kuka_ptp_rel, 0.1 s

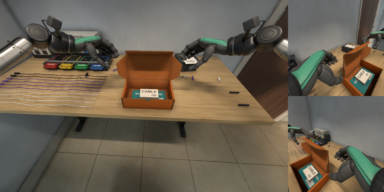R joints 84 63 -61 93 114 -46 5, 616 -175 974, -1 65 -76, 90 33 27, 52, tips 15 13 124, 21 80 125, 4 81 125, -13 81 122, -28 83 109. L joints 80 54 -54 90 109 -50 4, 628 135 975, -4 -65 -76, -87 40 -29, 52, tips 15 -13 124, 21 -80 126, 4 -80 126, -13 -81 122, -27 -83 109. Torso joints 156. Base. Head 0 31. Camera 195 0 1197, 71 0 -71, 0 -100 0

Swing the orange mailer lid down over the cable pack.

R: PTP_REL {A1 -0.17, A2 0.00, A3 0.17, A4 0.05, A5 0.12, A6 0.17, A7 -0.51}
R: GRIP(52.8)
L: PTP_REL {A1 0.09, A2 -0.27, A3 0.00, A4 -0.28, A5 0.10, A6 -0.24, A7 -0.43}
L: GRIP(52.5)
